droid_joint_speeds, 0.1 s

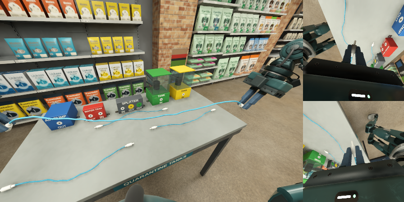R joints 130 80 -114 90 -63 101 -77, 399 -431 256, 0 34 -94, -100 -1 0, 13. L joints 125 80 -110 90 116 -101 104, 402 430 252, 0 -34 -94, 100 0 0, 13. Torso joints 406. Base. Camera 117 -12 503, 82 -11 -56, -13 -99 0

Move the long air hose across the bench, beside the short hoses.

[0.00, 0.00, 0.00, 0.00, 0.00, 0.00, 0.00, 1.00, 0.00, 0.00, 0.00, 0.00, 0.00, 0.00, 0.00, 1.00, 0.000, 0.073, -0.144, 0.53]
